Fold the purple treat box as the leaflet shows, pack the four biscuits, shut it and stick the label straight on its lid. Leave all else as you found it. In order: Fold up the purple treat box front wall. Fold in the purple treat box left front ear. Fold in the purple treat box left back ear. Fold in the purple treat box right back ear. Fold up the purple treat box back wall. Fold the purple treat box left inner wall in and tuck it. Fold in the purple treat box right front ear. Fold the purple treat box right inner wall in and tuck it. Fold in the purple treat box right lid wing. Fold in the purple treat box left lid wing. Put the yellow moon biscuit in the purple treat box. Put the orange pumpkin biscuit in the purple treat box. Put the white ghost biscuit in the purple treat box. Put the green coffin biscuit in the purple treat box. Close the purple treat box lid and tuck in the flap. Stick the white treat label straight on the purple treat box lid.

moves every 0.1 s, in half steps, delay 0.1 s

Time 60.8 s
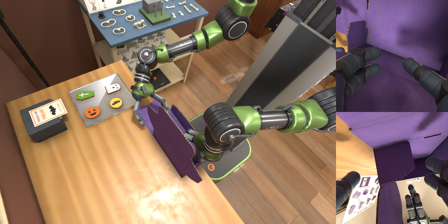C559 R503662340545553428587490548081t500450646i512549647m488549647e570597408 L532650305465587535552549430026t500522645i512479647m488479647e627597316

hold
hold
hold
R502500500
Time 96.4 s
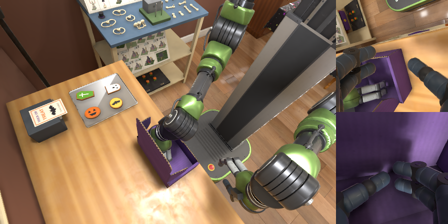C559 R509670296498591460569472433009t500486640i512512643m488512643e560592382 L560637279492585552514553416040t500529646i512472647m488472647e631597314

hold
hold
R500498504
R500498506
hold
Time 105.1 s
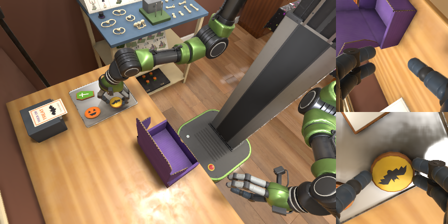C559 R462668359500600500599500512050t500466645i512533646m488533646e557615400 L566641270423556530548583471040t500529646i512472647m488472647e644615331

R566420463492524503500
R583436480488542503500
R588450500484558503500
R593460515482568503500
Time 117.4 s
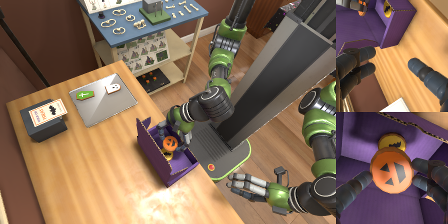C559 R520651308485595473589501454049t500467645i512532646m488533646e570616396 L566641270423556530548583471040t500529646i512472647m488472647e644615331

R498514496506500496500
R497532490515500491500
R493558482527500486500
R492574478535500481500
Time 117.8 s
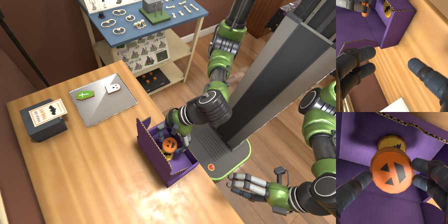C559 R519654307488597477589500454049t500467645i512532646m488533646e569615394 L566641270423556530548583471040t500529646i512472647m488472647e644615331

R491578481535500481500
R493570486531500484500
R496550496521500490500
R498530500512500495500
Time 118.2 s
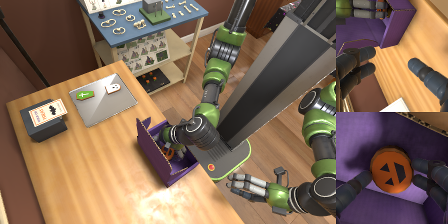C559 R518667304498600496589500454049t500466645i512532646m488533646e564612381 L566641270423556530548583471040t500529646i512472647m488472647e644615331

R500514502
hold
R500500502500500500500
hold
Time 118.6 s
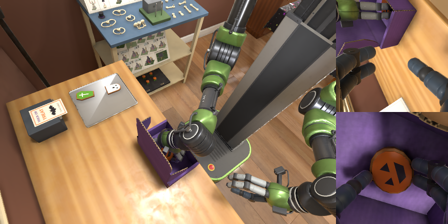C559 R518670304500600500589500454049t500466645i512532646m488533646e563611378 L566641270423556530548583471040t500529646i512472647m488472647e644615331

hold
R500498502t500504500i500497500m500496500
R500496502t500499500i500499500m500499500
Rt500499500i500501500m500501500
R502494502t500498500i500503500m500503500
R502482504494500502500t500497500i500504500m500504500
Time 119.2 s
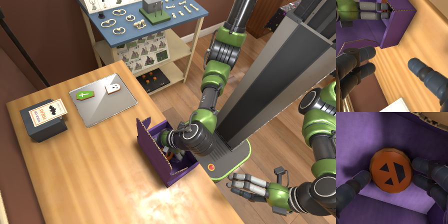C559 R518670304500600500589500454052t500465645i512533647m488534647e563611377 L566641270423556530548583471040t500529646i512472647m488472647e644615331

R504466506488500505500t500495500i500506500m500505500
R507438516475500512500t500496500
R508414531465500519500
R500404562459500521500
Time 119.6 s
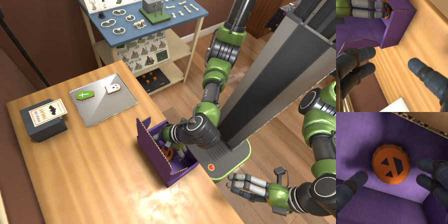C559 R518663305496600492589500454061t500460645i512538647m488539647e564612381 L566641270423556530548583471040t500529646i512472647m488472647e644615331

R489412595461500519500
R467436629473502514500
R449460652
R427480662500506500500
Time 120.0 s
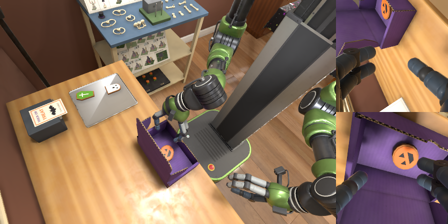C559 R515650320486595472589500454062t500460645i512539646m488539647e571616402 L566641270423556530548583471040t500529646i512472647m488472647e644615331

R413490661510510495500
R401496655517514491500
R394500650521516490500
R390506644523520488500
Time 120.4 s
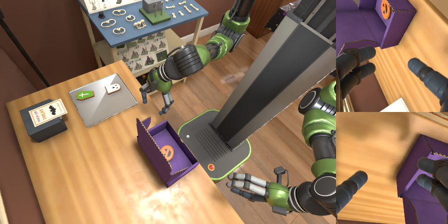C559 R501648346488597477586499449062t500460645i512539646m488539647e577616413 L566641270423556530548583471040t500529646i512472647m488472647e644615331

R385512635521524488500
R376520613519534487500
R366530592517542487500
R361536574517548487500
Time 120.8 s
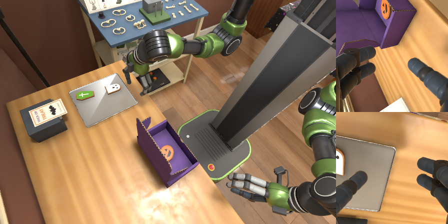C559 R482650368493599489578498437062t500460645i512539646m488539647e572617408 L566641270423556530548583471040t500529646i512472647m488472647e644615331

R362538562515550487500
R383532550513544489500
R413524538510534493500
R450512524506520498500
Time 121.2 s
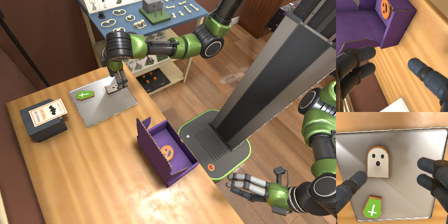C559 R460657378499600498558499419062t500460645i512539646m488539647e552613399 L566641270423556530548583471040t500529646i512472647m488472647e644615331

hold
hold
hold
hold
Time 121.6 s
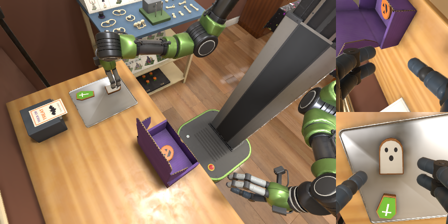C559 R456658380500600500553500415062t500460645i512539646m488539647e545611397 L566641271423556530548583471040t500529646i512472647m488472647e644615331

hold
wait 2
R502498498
hold
hold
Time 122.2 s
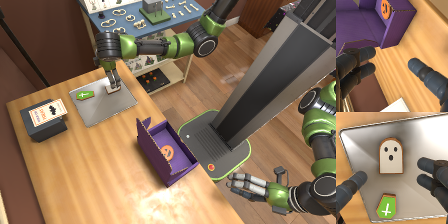C559 R456658380500600500553500415062t500460645i512539646m488539647e545611397 L566641270423556530548583471040t500529646i512472647m488472647e644615331

hold
R500512502500504500500t500503500i500497500m500497500
R500526502500508500500t500507500i500495500m500495500
R500548502500512500500t500502500i500497500m500497500
R498560502500514500500t500509499i500493499m500493499
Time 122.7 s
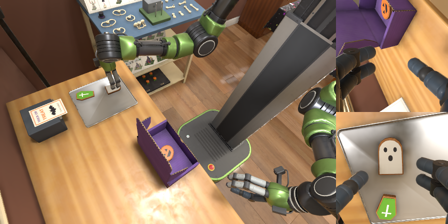C559 R456660380500600500552500414057t500463645i512537647m488537647e545611397 L566641270423556530548583471040t500529646i512472647m488472647e644615331

R500562502500512500500t500498500i500501500m500501500
R500554502i500501500m500501500
R502538502
R502522500
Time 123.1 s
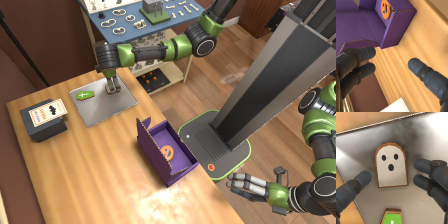C559 R455669380500600500546500411053t500465645i512535646m488535646e543611397 L566641270423556530548583471040t500529646i512472647m488472647e644615331

R502510500
hold
hold
hold
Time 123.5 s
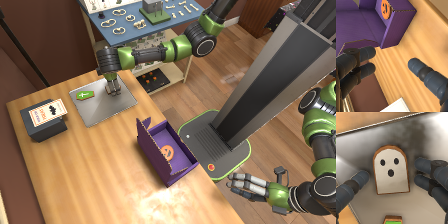C559 R455672380500600500545500411056t500463645i512535646m488535646e543611397 L566641271423556530548583471040t500529646i512472647m488472647e644615331

Rt500504500i500496500m500496500
Rt500505500
Ri500495500m500495500
Rt500505500i500495500m500495500
Rt500505500
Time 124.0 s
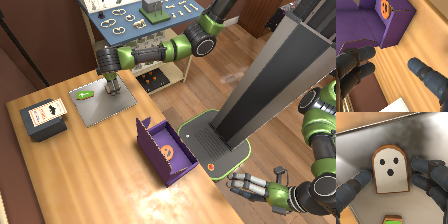C559 R455672380500600500545500411049t500466645i512532646m488532646e543611397 L566641270423556530548583471040t500529646i512472647m488472647e644615331

Ri500496500m500496500
Rt500505500i500496500m500495500
Ri500496500
Rt500499500i500496500m500501500
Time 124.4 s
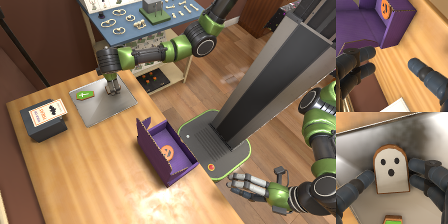C559 R455672380500600500545500411041t500470645i512528646m488529647e543611397 L566641270423556530548583471040t500529646i512472647m488472647e644615331

Rt500501500i500499500m500499500
Rt500505499i500497499m500496499
Rt500509498i500495499m500494499
R502500502t500510498m500493499
R502492502i500494499
R504480498m500493499
R513454485
R528430468500498500500
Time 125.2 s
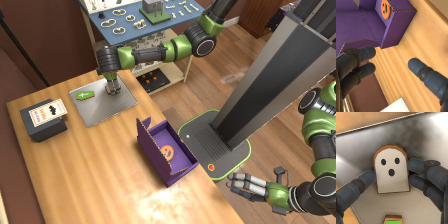C559 R455671380500600500545500411039t500472645i512527646m488528647e543611397 L566641270423556530548583471040t500529646i512472647m488472647e644615331

R559414450498490504500
R590414435494480506500
R623426431489464513500
R646438433485452517500
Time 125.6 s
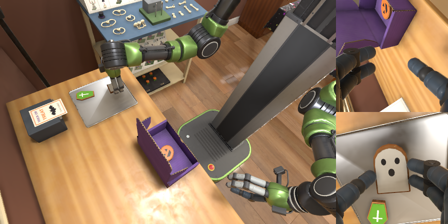C559 R463659373498600499549500413039t500472645i512527646m488528647e549613397 L566641270423556530548583471040t500529646i512472647m488472647e644615331

R658450435483444519500
R657456429481444519500
R642468410481450517500
R626480389479456516500
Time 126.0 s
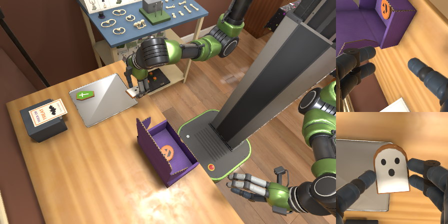C559 R487650361489599489572500431039t500472645i512527646m488528647e571617407 L566641270423556530548583471040t500529646i512472647m488472647e644615331

R609494370479464512500
R598502359481470509500
R584506358486478507500
R572510358490484503500
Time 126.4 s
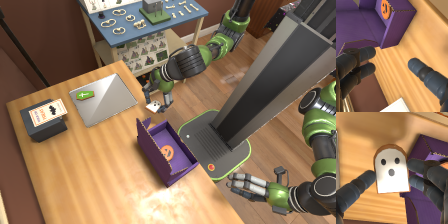C559 R506648341485596476586501448039t500472645i512527646m488528647e577616414 L566641270423556530548583471040t500529646i512472647m488472647e644615331

R559514365496492500500
R549516374500496498500
R537514397
R527510424502498498500
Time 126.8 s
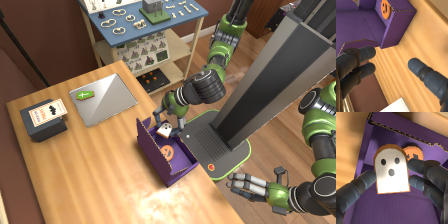C559 R516650318485595472589501454039t500472645i512527646m488528647e572616403 L566641270423556530548583471040t500529646i512472647m488472647e644615331

R515504459
R509500481
hold
hold
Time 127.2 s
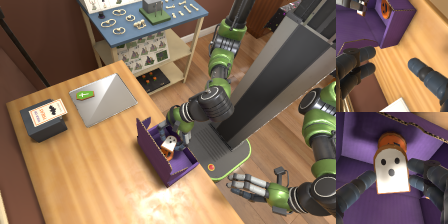C559 R520651308486595473589501454039t500472645i512527646m488528647e570616396 L566641270423556530548583471040t500529646i512472647m488472647e644615331

hold
R498512496506500496500
R495528490515500491500
R493550482529500486500
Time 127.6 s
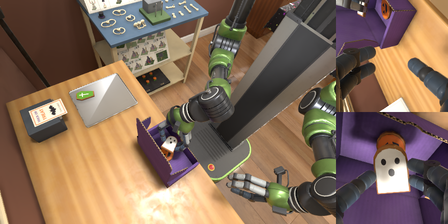C559 R520651308486595473589500455039t500472645i512527646m488528647e569615395 L566641270423556530548583471040t500529646i512472647m488472647e644615331

R490564479537500481500
R491566481535500481500
R493558488529500484500
R496542496519500491500
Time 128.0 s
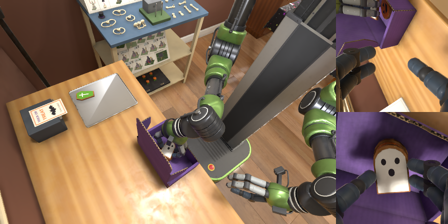C559 R518661305495599491589500455039t500472645i512527646m488528647e565613383 L566641270423556530548583471040t500529646i512472647m488472647e644615331

R498528500512500495500
hold
hold
hold
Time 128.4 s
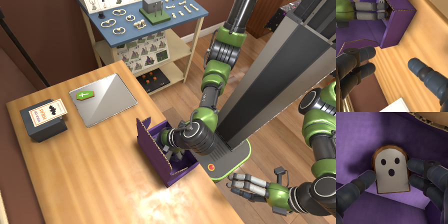C559 R518667304500600500589500454039t500472645i512527646m488528647e563610377 L566641270423556530548583471040t500529646i512472647m488472647e644615331

hold
Rt500504499i500497499m500496499
R502496502t500499500i500499500m500499500
Rt500498500i500502500m500502500
R502492502t500498500i500503500m500503500
R502482504494500502500t500497500i500504500m500504500
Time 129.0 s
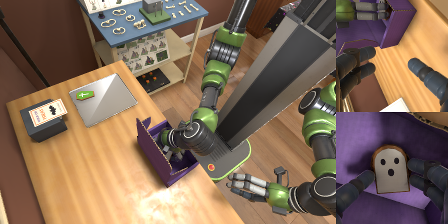C559 R518667304500600500589500454042t500469645i512528646m488529647e563610377 L566641270423556530548583471040t500529646i512472647m488472647e644615331

R502468506488500505500t500495500i500507500m500505500
R507444516475500512500t500495500
R508426531465500519500m500503500
R502418562459500521500
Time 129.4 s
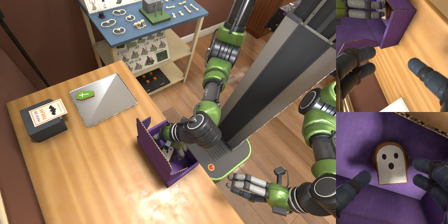C559 R518661305496600492589500454052t500465645i512534646m488534647e564612381 L566641270423556530548583471040t500529646i512472647m488472647e644615331

R489426595461500519500
R467444629473502514500
R449464650486504507500
R427480660500508500500
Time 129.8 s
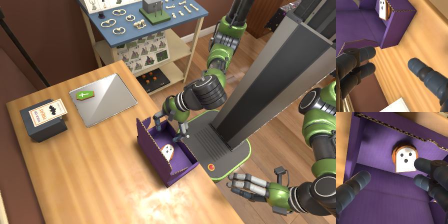C559 R516650320486595472589500454054t500464645i512535646m488535647e571616402 L566641270423556530548583471040t500529646i512472647m488472647e644615331

R413492659510510495500
R403498653516514493500
R396502650519516491500
R390504640521518488500
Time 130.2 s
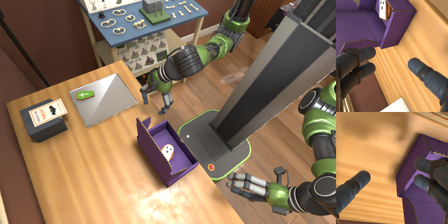C559 R501648346488597477586499449054t500464645i512535646m488535647e577616413 L566641270423556530548583471040t500529646i512472647m488472647e644615331

R383506625521520488500
R370512591517526489500
R358516556513530491500
R348520527511534491500
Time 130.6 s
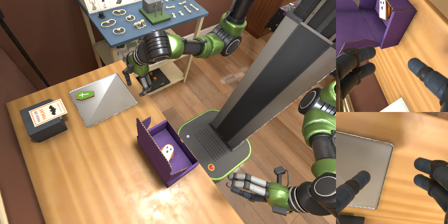C559 R481650365493599488579498439054t500464645i512535646m488535647e572617407 L566641270423556530548583471040t500529646i512472647m488472647e644615331

R342522511512536493500
R340522503510538493500
R340522501510538493500
R342520501508538493500
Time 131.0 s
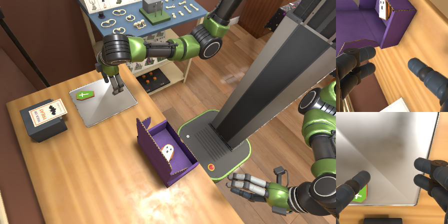C559 R455654368496600495565498424054t500464645i512535646m488535647e549612396 L566641270423556530548583471040t500529646i512472647m488472647e644615331

R350520501508536493500
R374514501506530496500
R404510501506522498500
R444504500
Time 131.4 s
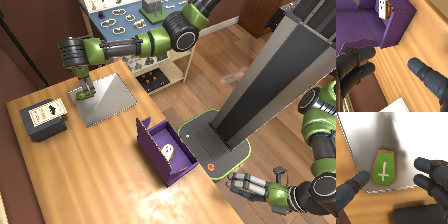C559 R431658368500600499549499413054t500464645i512535646m488535647e522598387 L566641270423556530548583471040t500529646i512472647m488472647e644615331

R474500500502506502500
hold
hold
hold
